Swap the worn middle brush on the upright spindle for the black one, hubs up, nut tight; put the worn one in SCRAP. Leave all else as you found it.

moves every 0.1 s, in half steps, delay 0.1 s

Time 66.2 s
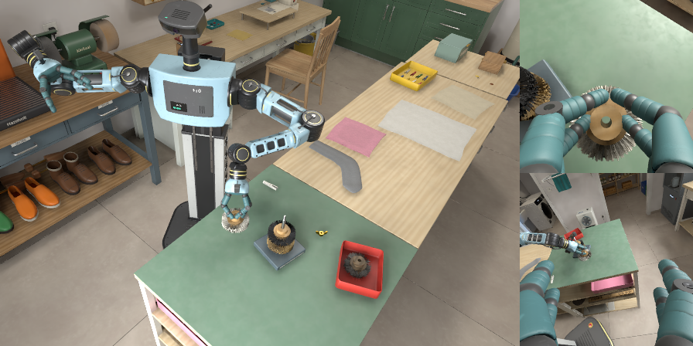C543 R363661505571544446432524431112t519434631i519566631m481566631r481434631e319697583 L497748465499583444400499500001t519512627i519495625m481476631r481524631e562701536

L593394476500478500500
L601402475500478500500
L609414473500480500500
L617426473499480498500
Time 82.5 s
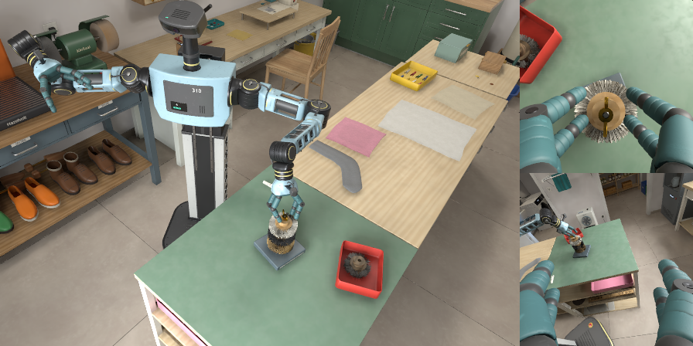C543 R363661505571544446432524431112t519434631i519566631m481566631r481434631e319696583 L539736456513589456404500472043t519529631i519470631m481471631r481529631e568694546

L480498447
L459498443
L444500456
L437498491
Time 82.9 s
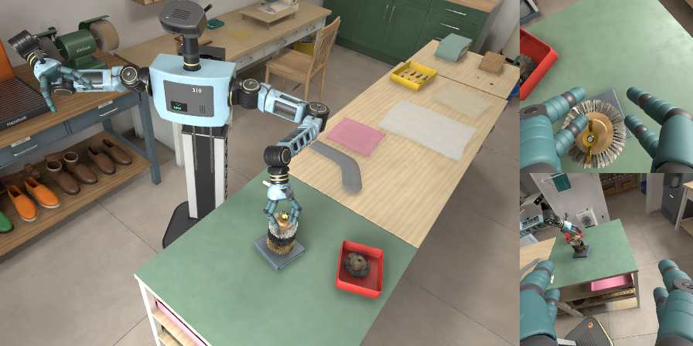C543 R364661505571545446432524431112t519434631i519566631m481566631r481434631e319696583 L535736447516584449404500471044t519530631i519470631m481469631r481530631e566695542

L442498524
L464498553m500503500
L490500571498500501500m500504500
L523500567m500504500
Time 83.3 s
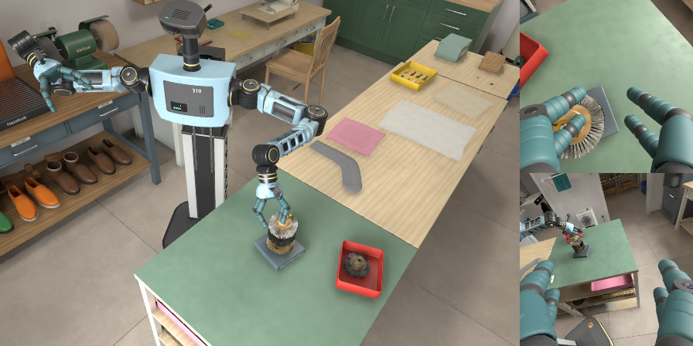C543 R363661505571545446432524431112t519434631i519566631m481566631r481434631e319696583 L526736450516584448404500472044t519530631i519470631m481468631r481530631e564696539

L550502554m500502500
L563502521
L564502490m500498500
L544500456m500496500
